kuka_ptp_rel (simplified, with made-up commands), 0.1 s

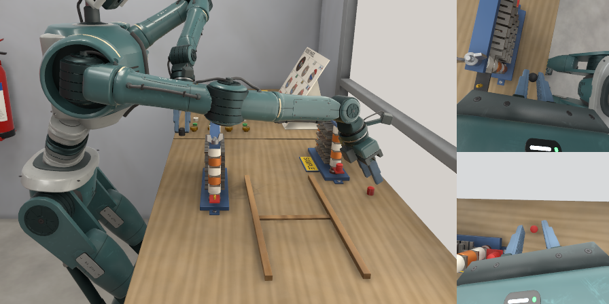R joints 83 14 -91 36 -98 53 12, 737 -166 55, 49 11 -86, 22 -97 0, 36. L joints 124 26 -118 140 -90 31 20, 248 -15 138, -2 -50 -87, -100 3 0, 17. Torso joints 338. Base. Camera 299 -1194 490, 6 94 -34, 100 -6 1

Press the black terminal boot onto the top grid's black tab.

R: PTP_REL {A1 0.00, A2 0.07, A3 0.00, A4 0.09, A5 -0.01, A6 -0.01, A7 0.03}
L: PTP_REL {A1 -0.50, A2 3.86, A3 1.33, A4 -2.10, A5 5.60, A6 3.62, A7 -7.75}
L: GRIP(0.0)
